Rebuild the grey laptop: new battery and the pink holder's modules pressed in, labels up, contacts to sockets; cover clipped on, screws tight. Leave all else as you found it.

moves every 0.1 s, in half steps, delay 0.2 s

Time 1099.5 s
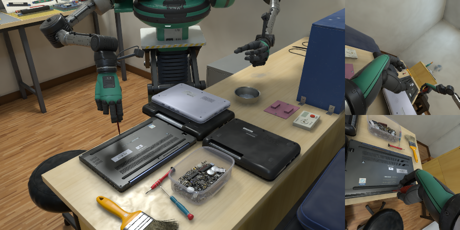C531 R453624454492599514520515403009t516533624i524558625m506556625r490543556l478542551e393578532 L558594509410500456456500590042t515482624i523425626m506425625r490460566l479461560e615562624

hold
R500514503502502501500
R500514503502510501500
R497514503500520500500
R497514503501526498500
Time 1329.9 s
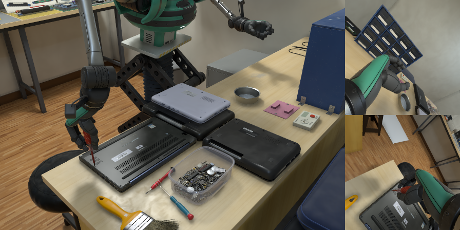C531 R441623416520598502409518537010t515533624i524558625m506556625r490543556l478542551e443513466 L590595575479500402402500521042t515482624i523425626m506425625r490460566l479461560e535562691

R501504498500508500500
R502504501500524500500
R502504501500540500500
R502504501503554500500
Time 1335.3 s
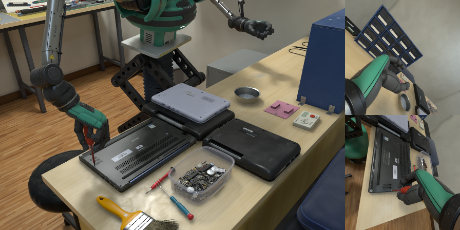C531 R443623415485598486596518523010t516532624i524558625m506556625r490543556l478542551e435513470 L590595575479500402402500521042t515482624i523425626m506425625r490460566l479461560e535562691

R497504497503582500500
R497504497503588500500
R496504499500588500500
R496504502500580500500
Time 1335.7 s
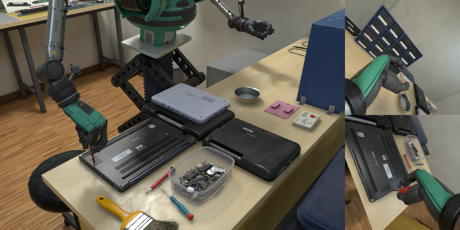C531 R442623415481598495596517476010t516532624i524558625m506556625r490543556l478542551e435508473 L590595575479500402402500521042t515482624i523425626m506425625r490460566l479461560e535562691

R496504502502568501500
R496504502502546501500
R497504500500522500500
hold
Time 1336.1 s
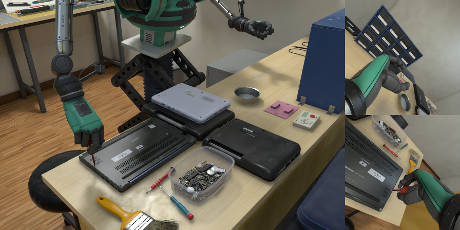C531 R442623415481598506567517428010t516533624i524558625m506556625r490543556l478542551e437504476 L590595575479500402402500521042t515482624i523425626m506425625r490460566l479461560e535562691

hold
R499494502502500501500
R499484502502492501500
R503484500500454500500
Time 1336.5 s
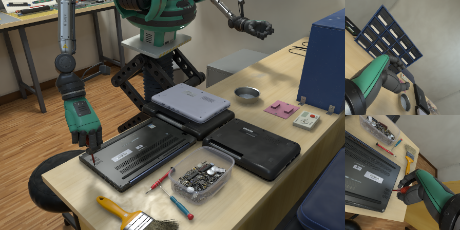C531 R442623415482598508560517422010t516533624i524558625m506556625r490543556l478542551e437503476 L590594575479500402402500521042t515482624i523425626m506425625r490460566l479461560e535562691

R504492501499414502500
R502500504499394502500
R500500503500390500500
R500500503501388498500
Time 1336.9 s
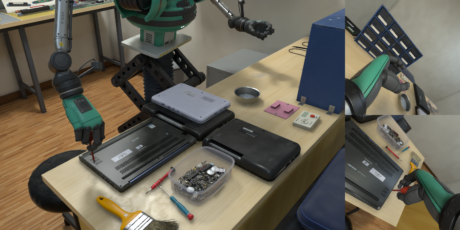C531 R442621415480598502581518445010t516532624i524558625m506556625r490543556l478542551e437503476 L590595575479500402402500521042t515482624i523425626m506425625r490460566l479461560e535562691

R499500504500388500500
R499500504498388499500
R499500504498388499500
R497500503500390500500
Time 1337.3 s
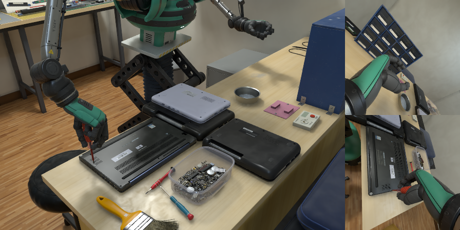C531 R442621415484598487596518521010t516532624i524558625m506556625r490543556l478542551e435511471 L590594575479500402402500521042t515482624i523425626m506425625r490460566l479461560e535562691

R497500503500390500500
R496500502500390500500
R497500500500388500500
R496498499500388500500e519504489
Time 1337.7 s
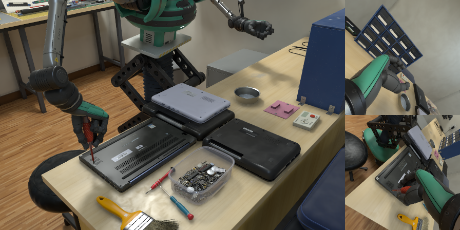C531 R442621416500598480551518584010t516532624i524558625m506556625r490543556l478542551e436518467 L590594575479500402402500521042t515482624i523425626m506425625r490460566l479461560e535562691

R496498499500388500500
R497500497498390499500
R498500499498390499500
R500498497500390500500
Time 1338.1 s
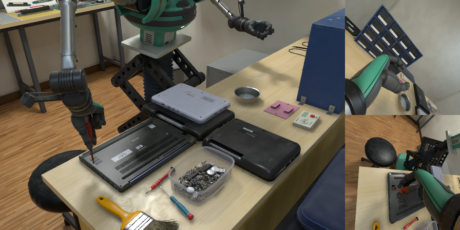C531 R442621416515598487473517595010t516532624i524558625m506556625r490543556l478542551e439519465 L590595575479500402402500521042t515482624i523425626m506425625r490460566l479461560e535562691

R498498496500388500500
R499500494500388500500
R501500496500390500500
R503500497501390498500e506462521
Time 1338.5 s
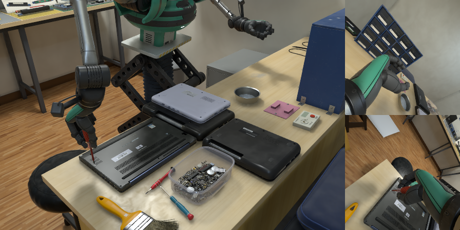C531 R441621416521598503413517546010t516532624i524558625m506556625r490543556l478542551e441514467 L590594575479500402402500521042t515482624i523425626m506425625r490460566l479461560e535562691

R503500497501390498500
R503500497500390500500
R504500498498398499500
R504500501498434499500
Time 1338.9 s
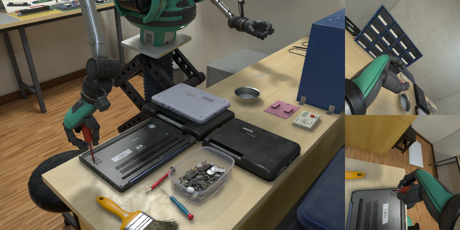C531 R441621415512597519407518468010t516532624i524558625m506556625r490543556l478542551e441507471 L590594575479500402402500521042t515482624i523425626m506425625r490460566l479461560e535562691

R502500501
hold
hold
R500504497
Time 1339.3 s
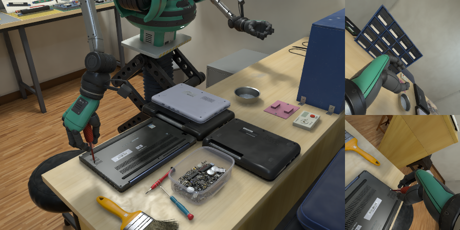C531 R441621415502597523434518427010t516532624i524558625m506556625r490543556l478542551e441503474 L590594575479500402402500521042t515482624i523425626m506425625r490460566l479461560e535562691

R501506496500500500500
R501504496
R500502497
R500502500
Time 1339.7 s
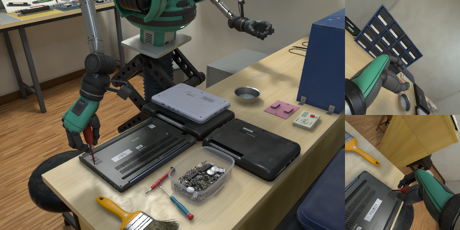C531 R441622415502597522433518428010t516532624i524558625m506556625r490543556l478542551e441504474 L590594575479500402402500521042t515482624i523425626m506425625r490460566l479461560e535562691

R500504500
hold
hold
hold
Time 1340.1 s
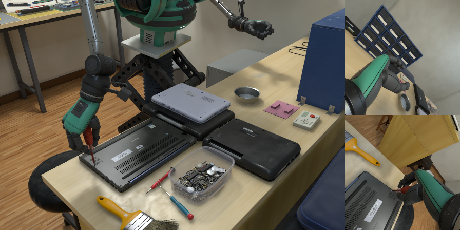C531 R441623414502597522433518428010t516532624i524558625m506556625r490543556l478542551e441505473 L590595575479500402402500521042t515482624i523425626m506425625r490460566l479461560e535562691

R502502501
hold
R502500501
hold
hold
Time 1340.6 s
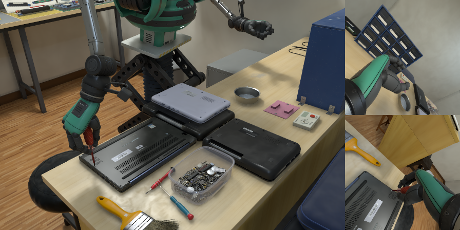C531 R441623415502597522433518428010t516532624i524558625m506556625r490543556l478542551e441505473 L590595575479500402402500521042t515482624i523425626m506425625r490460566l479461560e535562691

R500502500500502500500
R500502500500516500500
R499502502500532500500
R499504502501548498500
R499504502501562498500
R497504503502576501500
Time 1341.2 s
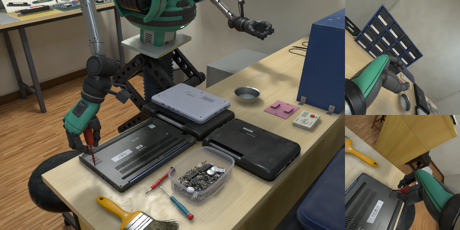C531 R442623415504598522425518436010t516532624i524558625m506556625r490543556l478542551e441505472 L590595575479500402402500521042t515482624i523425626m506425625r490460566l479461560e535562691

R497504503502584501500
R497504503503588500500
R497506503503584500500
R499506504501572498500
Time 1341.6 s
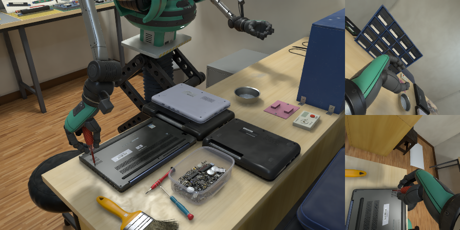C531 R441623415515598516403518481010t516532624i524558625m506556625r490543556l478542551e441510469 L590595575479500402402500521042t515482624i523425626m506425625r490460566l479461560e535562691

R499504504501558498500
R499504502500534500500
hold
hold
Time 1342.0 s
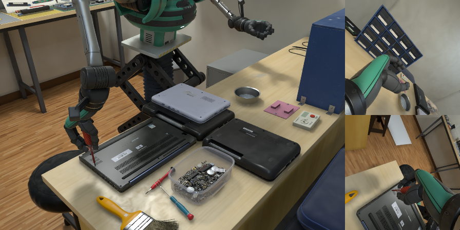C531 R441623415522597507407518533010t516532624i524558625m506556625r490543556l478542551e440515466 L590595575479500402402500521042t515482624i523425626m506425625r490460566l479461560e535562691

R500504500503504500500
R500504500503516500500
R499506502500532500500m500498499
R497506503500548500500
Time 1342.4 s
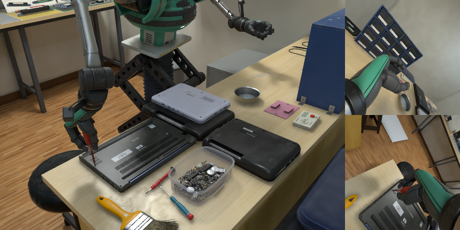C531 R441623415522597506409518538010t516532624i524558625m506556625r490543556l478542551e440516466 L590595575479500402402500521042t515482624i523425626m506425625r490460566l479461560e535562691

R497504503500562500500
R499504504502574501500
R500504503502584501500
R500506503503588500500
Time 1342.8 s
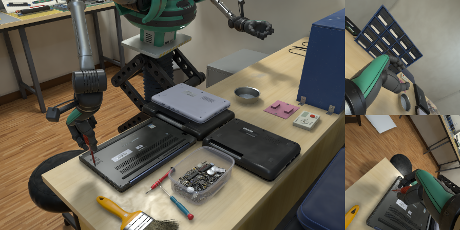C531 R441623416522597498427518565010t516532624i524558625m506556625r490543556l478542551e439519465 L590595575479500402402500521042t515482624i523425626m506425625r490460566l479461560e535562691

R500504503503586500500
R500504503502574501500
R499504502502558501500
R499504502500534500500
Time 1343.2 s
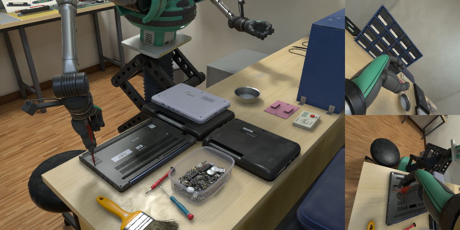C531 R442623416517598486477517596010t515532624i524558625m506556625r490543556l478542551e437522465 L590595575479500402402500521042t515482624i523425626m506425625r490460566l479461560e535562691

hold
hold
R498504499500502500500
R498506499500516500500
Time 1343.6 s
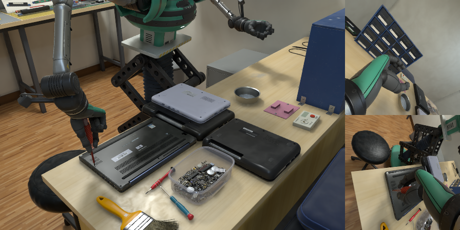C531 R442623416513598482504518598010t515533624i524558625m506556625r490543556l478542551e436522465 L590595575479500402402500521042t515482624i523425626m506425625r490460566l479461560e535562691

R500506500500532500500
R500504500502548501500
R501504498502562501500
R501504498500576500500
